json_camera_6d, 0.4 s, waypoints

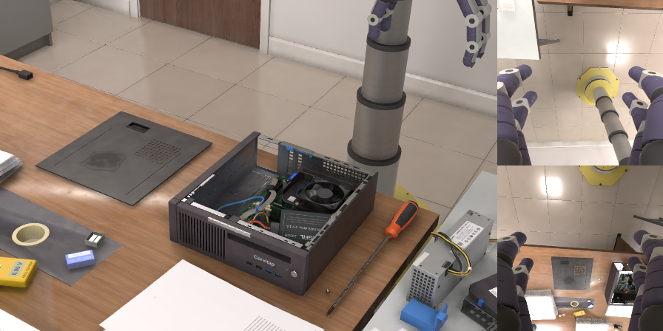R -36 -488 1773, -2 84 55, 88 27 -38, 202, tips 29 -117 235, 29 116 235, -29 116 235, -29 -116 235. L 378 -271 1622, -6 84 54, -85 -33 42, 187, tips 30 106 235, 29 -106 235, -29 -106 235, -29 106 235. Camera 930, 2 -84 -55
{"right": {"position": [-0.036, -0.488, 1.773], "rotation": [0.466, -0.477, 0.745, 0.885, 0.272, -0.379], "gripper": 0.202, "thumb": [0.029, -0.117, 0.235], "index": [0.029, 0.116, 0.235], "middle": [-0.029, 0.116, 0.235], "ring": [-0.029, -0.116, 0.235]}, "left": {"position": [0.378, -0.271, 1.622], "rotation": [-0.527, 0.430, -0.733, -0.847, -0.331, 0.415], "gripper": 0.187, "thumb": [0.030, 0.106, 0.235], "index": [0.029, -0.106, 0.235], "middle": [-0.029, -0.106, 0.235], "ring": [-0.029, 0.106, 0.235]}}

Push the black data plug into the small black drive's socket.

{"right": {"position": [-0.036, -0.488, 1.772], "rotation": [0.466, -0.478, 0.745, 0.885, 0.271, -0.379], "gripper": 0.202, "thumb": [0.029, -0.117, 0.235], "index": [0.029, 0.116, 0.235], "middle": [-0.029, 0.116, 0.235], "ring": [-0.029, -0.116, 0.235]}, "left": {"position": [0.315, -0.234, 1.584], "rotation": [-0.688, 0.233, -0.687, -0.690, -0.505, 0.519], "gripper": 0.163, "thumb": [0.030, 0.097, 0.235], "index": [0.029, -0.089, 0.235], "middle": [-0.029, -0.089, 0.235], "ring": [-0.029, 0.089, 0.235]}}
